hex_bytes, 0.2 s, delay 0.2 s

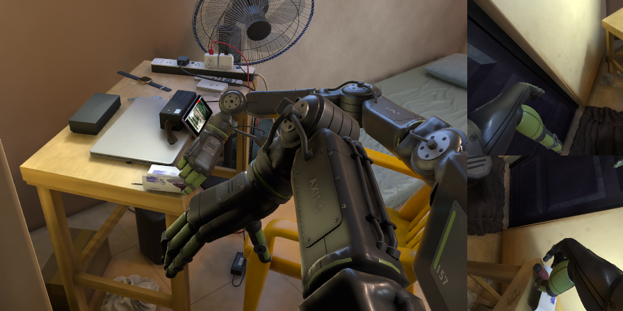R -98 698 913, -54 84 7, -15 -1 -99, 23, tips 15 20 124, 15 74 125, 6 43 74, -10 41 64, -22 40 58. L -10 446 433, 0 100 0, 100 0 2, 96, tips 15 12 123, 21 -106 124, 4 -106 125, -13 -107 122, -28 -104 102. Camera 721, 1 56 83, 100 -2 0

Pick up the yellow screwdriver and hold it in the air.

75F78171684E843909C3A8008008008008008008008008008007F380C800800800800800800800800800000800800800800800800800800800800800800800800800
